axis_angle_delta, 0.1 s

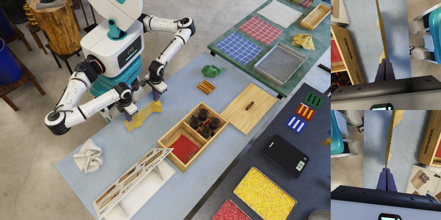R 294 -249 158, 0 1 -100, 97 -24 0, 2. L 342 -51 156, 0 -1 -100, -97 24 0, 2. Base. Camera 758 -686 1211, -26 48 -84, 85 53 4

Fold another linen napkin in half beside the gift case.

right position: -0.2 2.8 0.0; rotation: 0.67 0.73 0.16 0.1; gripper: 0.2
left position: -0.2 2.9 0.0; rotation: 0.77 0.23 0.59 0.7; gripper: 0.0
base: 0.0 0.0 0.0
